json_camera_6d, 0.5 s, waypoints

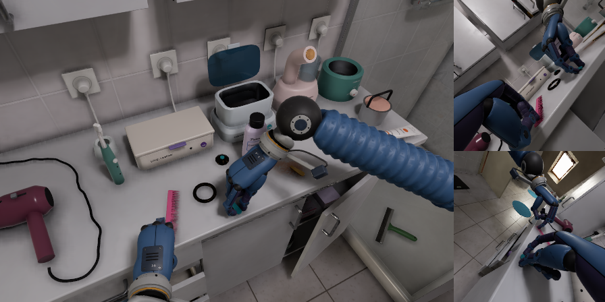R 44 120 679, -5 68 73, -90 29 -33, 0, tips 21 51 142, 24 77 142, 7 34 81, -9 31 71. L -120 182 617, -7 11 99, 8 99 -11, 0, tips 22 -47 90, 15 -41 142, 7 -35 80, -9 -31 70. Camera 599, 1 -67 -74
{"right": {"position": [0.044, 0.120, 0.679], "rotation": [0.436, 0.674, -0.596, -0.898, 0.286, -0.334], "gripper": 0.000, "thumb": [0.021, 0.051, 0.142], "index": [0.024, 0.077, 0.142], "middle": [0.007, 0.034, 0.081], "ring": [-0.009, 0.031, 0.071]}, "left": {"position": [-0.120, 0.182, 0.617], "rotation": [0.994, -0.070, 0.083, 0.078, 0.991, -0.107], "gripper": 0.000, "thumb": [0.022, -0.047, 0.090], "index": [0.015, -0.041, 0.142], "middle": [0.007, -0.035, 0.080], "ring": [-0.009, -0.031, 0.070]}}

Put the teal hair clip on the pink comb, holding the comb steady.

{"right": {"position": [0.039, 0.100, 0.658], "rotation": [0.437, 0.674, -0.596, -0.898, 0.287, -0.333], "gripper": 0.000, "thumb": [0.021, 0.050, 0.143], "index": [0.024, 0.076, 0.142], "middle": [0.006, 0.034, 0.080], "ring": [-0.009, 0.031, 0.071]}, "left": {"position": [-0.120, 0.184, 0.619], "rotation": [0.994, -0.070, 0.084, 0.079, 0.990, -0.113], "gripper": 0.000, "thumb": [0.022, -0.047, 0.090], "index": [0.015, -0.037, 0.140], "middle": [0.007, -0.035, 0.080], "ring": [-0.009, -0.031, 0.071]}}
